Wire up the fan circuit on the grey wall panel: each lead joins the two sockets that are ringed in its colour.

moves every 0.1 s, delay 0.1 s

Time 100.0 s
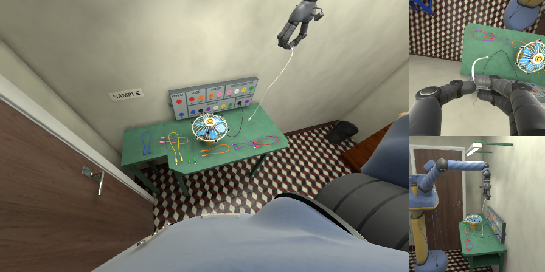C553 R608571447498600504407500463000t500487659i515505660m485512661e641483338 E488553

R502531499e506516506
R500530498e506517505
R499526498t500508495e505516505
R498517498t500507496e503512505
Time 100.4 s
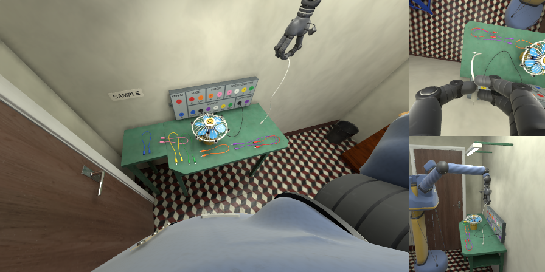C553 R609586447499600504407500463000t500488659i515505660m485512661e644490339 E488553

R499506498e501506504
hold
hold
hold
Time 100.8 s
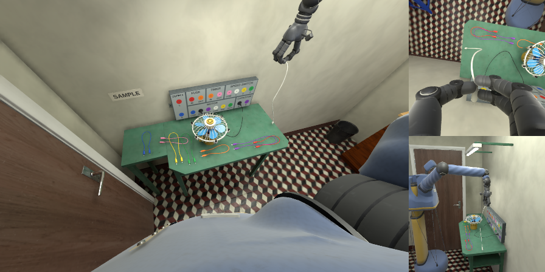C553 R609588447499600504407500463000t500487659i515505660m485512661e645491339 E488553

hold
hold
hold
R491505498
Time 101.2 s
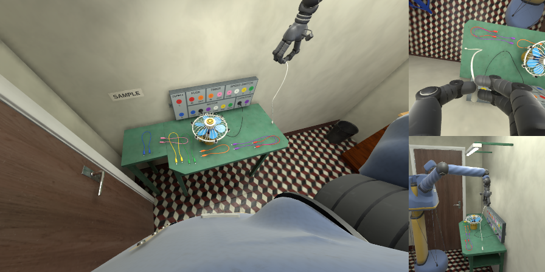C553 R609588447498600504407500463000t500487659i515505660m485512661e645491339 E488553

R482514498
R472524499
R465532499
R458539499e486516521
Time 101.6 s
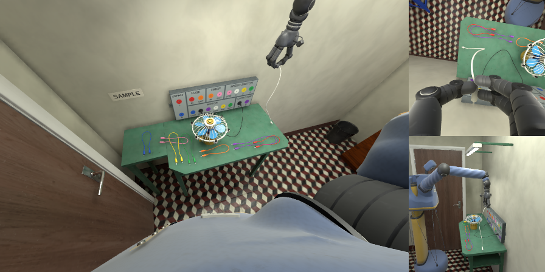C553 R601596448499600504407500463000t500487659i515505660m485512661e643493342 E488553

R454543499t500508495i500496497m500491495e484517522
R452544499t500510494i500495497m500490495e482519524
R452544498t500511493i500494496m500489494e480520525
R451545498t500512493i500493496m500488494
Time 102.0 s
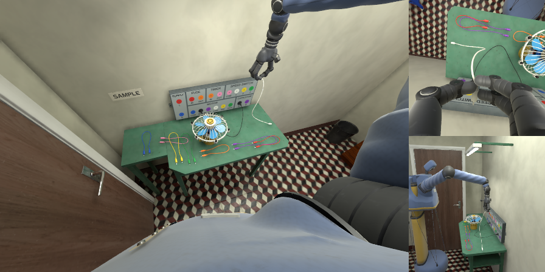C553 R579618447499600503407501463000t500488659i515505659m485512661e634501353 E488553

R452545499t500513491i500492495m500487493
R453545499t500514491m500486493
R454546500e473527526
R456549501e471527525
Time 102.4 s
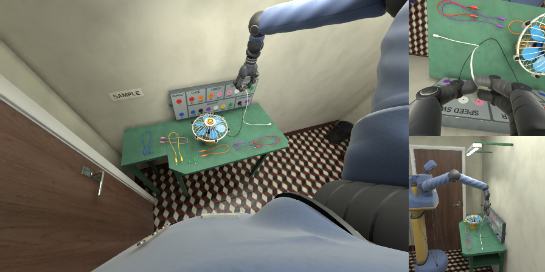C553 R560638447499600503407500463000t500488659i515504659m485511661e623510364 E488553

R458550503502500501500e470531525
R462553505e471534523
R467555507502500501500e470536522
R470557507
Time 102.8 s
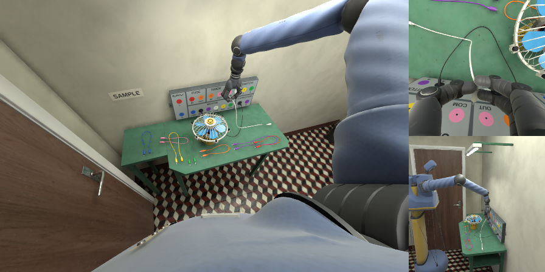C553 R544661449499600504407500463000t500488659i515504659m485511661e610522374 E488553

R472556508503500501500
R475551508e479549514
R478544506e481546511
R484533504502500500500e483534508
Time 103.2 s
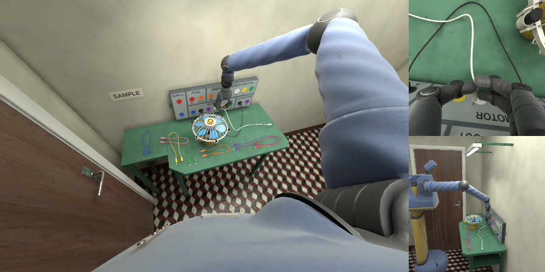C553 R534682452498600505407500463000t500488659i515504659m485511661e602536378 E488553

R488523503
R492513502
R495507500t500512492m500487494
R498501501t500509494i500495497m500490495
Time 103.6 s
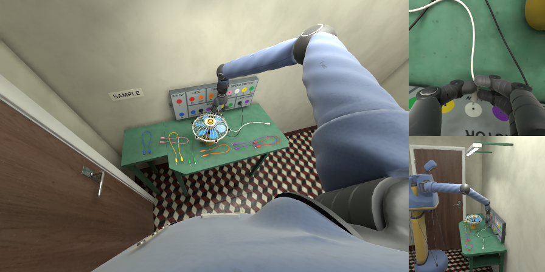C553 R529692454498600507407501463000t500488659i515504659m485511661e596546381 E488553

Rt500507496i500497498m500492496
hold
hold
hold
R499499502502499501500
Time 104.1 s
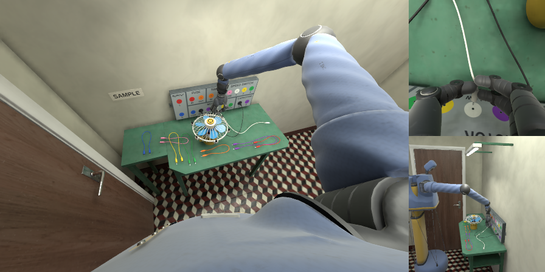C553 R529692454498600507407501463000t500488659i515505659m485511661e596546381 E488553

R498499505503498501500
R498499505
R497499504501499500500
R498500503501499500500
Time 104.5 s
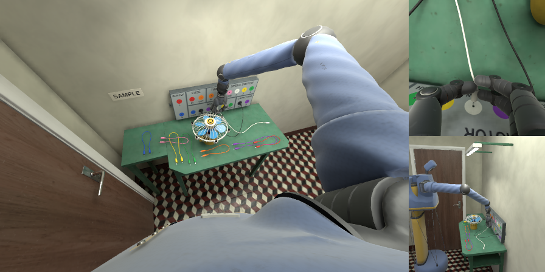C553 R528692456497599510408501461000t500488659i515505659m485511661e596547381 E488553

R498501502
R498502502
R498502502
R498500503
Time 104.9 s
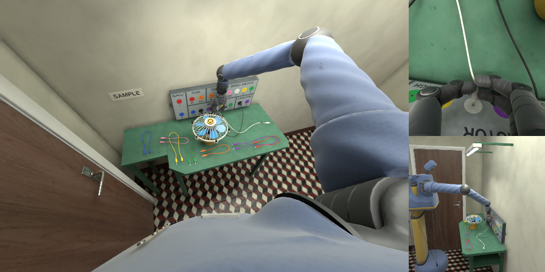C553 R528694458497599510408501460000t500488659i515505659m485511661e594548381 E488553

R498497503
R498496504
R497496506t500508495m500490496
R496497509t500510494i500495497m500489495
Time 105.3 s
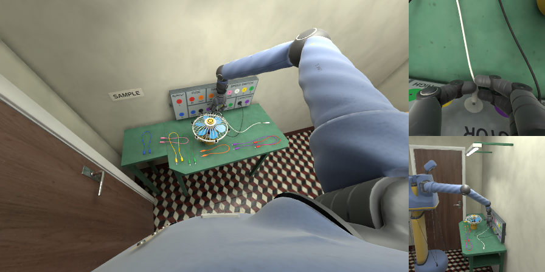C553 R527694459497599510408501460000t500488659i515505659m485512661e593549382 E488553

R496497510t500511493i500494496m500488494
R496497509t500512492i500493495m500487493
Rt500513492i500492495m500486493
R498497505t500514491
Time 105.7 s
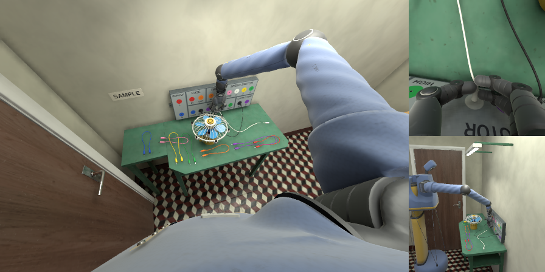C553 R527694462497599510408501460000t500488659i515504659m485512661e591550383 E488553

R499497502i500492495m500485493
hold
hold
R499497498
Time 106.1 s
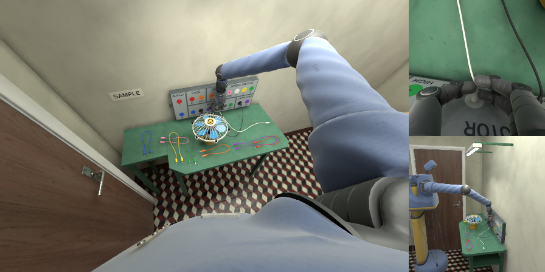C553 R527694461497599510408501460000t500488659i515504659m485512661e592549382 E488553

hold
hold
hold
hold
